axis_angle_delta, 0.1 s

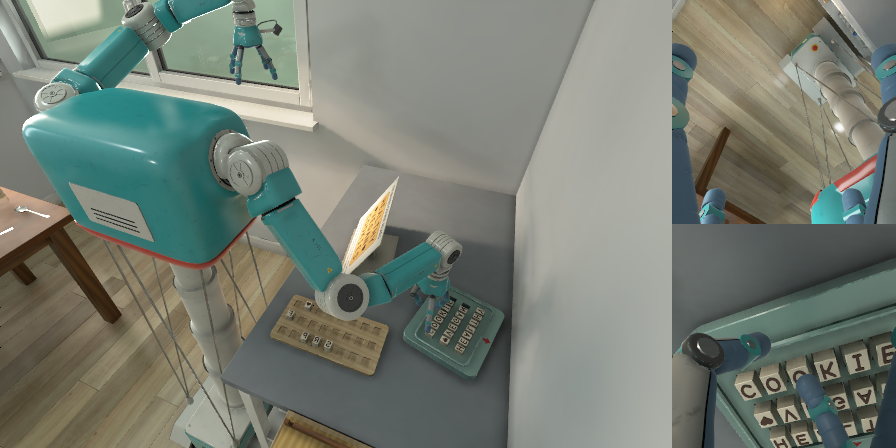R 188 -657 78, -2 0 -100, 17 -99 0, 28, tips 0 -21 123, 94 0 110, 0 21 123, -94 0 110. L 418 -16 568, 0 0 -100, 0 -100 0, 126, tips 0 73 123, 73 0 123, 0 -73 123, -73 0 123. Base. Camera -476 -656 894, 70 30 -65, 39 -92 0

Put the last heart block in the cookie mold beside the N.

right position: -3.0 3.6 -0.1; rotation: 0.04 -0.01 1.00 9.5; gripper: 2.8; thumb: 0.0 0.1 0.0; index: 0.2 0.0 -0.2; middle: 0.0 -0.1 0.0; ring: -0.2 0.0 -0.2
left position: 0.0 0.0 0.0; rotation: -0.27 -0.96 0.03 0.1
base: 0.0 0.0 0.0
